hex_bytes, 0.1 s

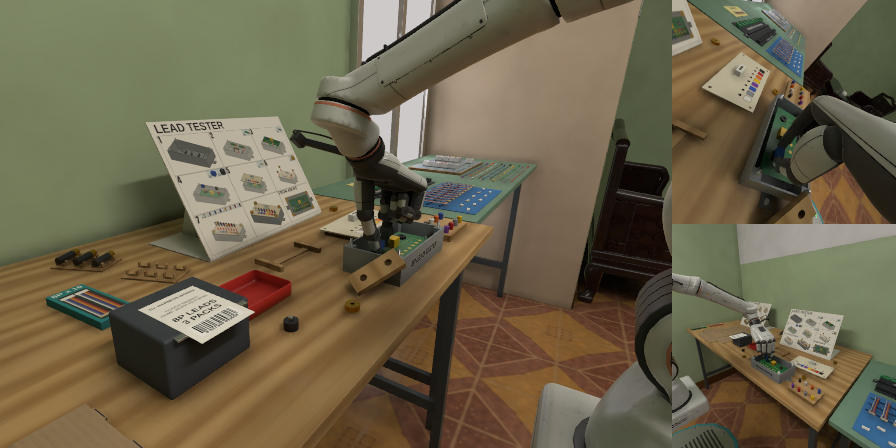R 93 262 717, 5 100 4, 64 -6 77, 6, tips 18 45 175, 23 80 177, 10 64 89, -15 61 79, -32 59 72. Base. Camera 317, 1 31 95, 100 -2 0

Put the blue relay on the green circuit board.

7F480181F800800800FFF80183F7E68067CE7D9800800800800800800800800800800800800
